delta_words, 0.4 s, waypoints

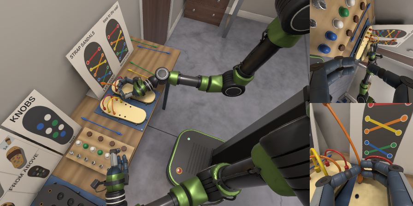R -169 699 480, -98 17 11, 10 -11 99, 0, tips 0 -9 130, 12 6 131, -12 7 131. L -115 643 141, -5 45 89, -18 -88 44, 26, tips 0 22 129, 12 -21 131, -12 -21 130. Base. Camera 1586, 3 87 49, 100 -3 0

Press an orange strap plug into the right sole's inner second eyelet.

R right 1 down 2t500504498i500496498m500497499 L right 0 close 1t500500500i500500501m500500500 B500500500
